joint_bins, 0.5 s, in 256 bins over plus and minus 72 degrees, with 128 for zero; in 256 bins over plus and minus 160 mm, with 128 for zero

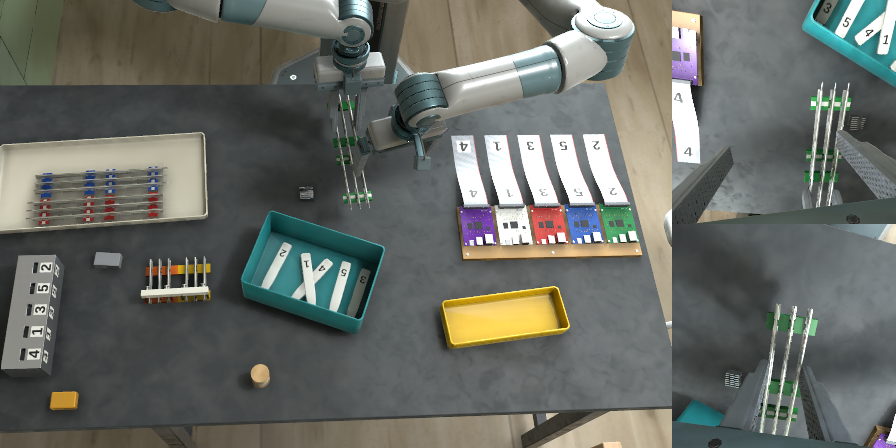R joints 110 14 -97 116 -84 79 -98, 493 39 119, 17 5 -98, -34 94 -1, 38. L joints 111 33 -100 95 -63 89 91, 584 143 163, -15 -9 -98, 50 -87 0, 128. Torso joints 571. Base. Camera 1319 115 1349, -44 -4 -90, -20 98 6

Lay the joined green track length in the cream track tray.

133 157 120 143 129 132 155 0 128 128 128 128 128 128 128 255 127 128 128 128
